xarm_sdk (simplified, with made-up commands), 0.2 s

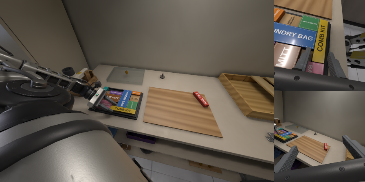R 283 -287 330, 60 80 -7, 74 -52 43, 110. L 242 371 39, 39 -69 -61, -87 -49 0, 43. Base. Head 42 44. Camera 101 55 473, 54 48 -69, 67 -74 0
right.set_servo_cartesian([283.0, -286.9, 330.0, 99.3, -64.4, 134.5])
right.set_gripper_position(850)
left.set_servo_cartesian([241.9, 371.2, 38.7, -179.8, -52.3, -61.0])
left.set_gripper_position(330)
base.move(0.0, 0.0, 0.0)
head.move(42.0, 44.0)

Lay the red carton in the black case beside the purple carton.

left.set_servo_cartesian([241.9, 371.2, 52.7, -179.8, -52.3, -61.0])
base.move(-0.2, 0.0, 0.0)
head.move(41.8, 44.0)
